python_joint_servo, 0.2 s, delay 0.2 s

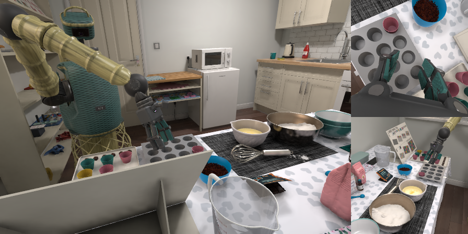R joints 133 9 40 94 -58 -36 36, 841 73 88, 38 19 -91, 45 -89 1, 59. Torso joints 398. Base. Camera 1374 -229 424, -77 53 -37, 58 81 -5
arm.servo_j([2.327, 0.154, 0.706, 1.645, -1.016, -0.626, 0.624])
arm.gripper.move(0.059)
torso.move(0.398)
base.move(0.000, 0.000, 0.000)

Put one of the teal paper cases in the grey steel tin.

arm.servo_j([2.430, 0.292, 0.624, 1.842, -1.067, -0.573, 0.621])
